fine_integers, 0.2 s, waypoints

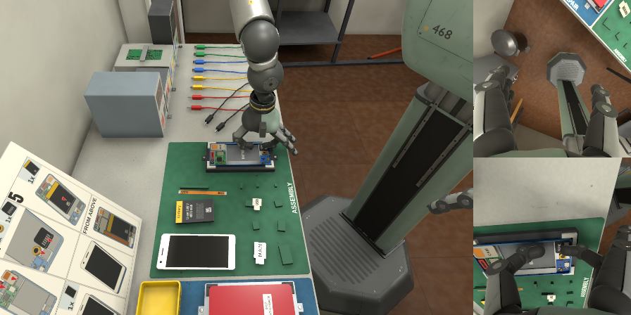R 372 -245 13, -1 1 -100, -85 53 1, 22, tips 0 -20 128, 23 100 132, 0 19 126, -23 97 134. L 366 223 254, 0 0 -100, 0 -100 0, 126, tips 0 76 145, 23 -74 147, 0 -74 147, -23 -74 147. Base. Camera 744 167 625, -38 -52 -76, -82 56 3
37164,-24473,1317,15199,-27470,-192,2158,0,-1981,12796,2303,9986,13172,0,1947,12611,-2303,9722,13350,36625,22288,25435,31412,22,-22,12610,0,7573,14486,2303,-7402,14656,0,-7402,14656,-2303,-7403,14656,0,0,0

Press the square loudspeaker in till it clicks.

37737,-24454,2834,15477,-27268,-70,4528,0,-3446,13461,2303,10175,12981,0,3423,13668,-2303,10139,13036,36730,22210,25450,31421,20,-46,12610,0,7573,14486,2303,-7402,14656,0,-7402,14656,-2303,-7403,14656,6,9,3
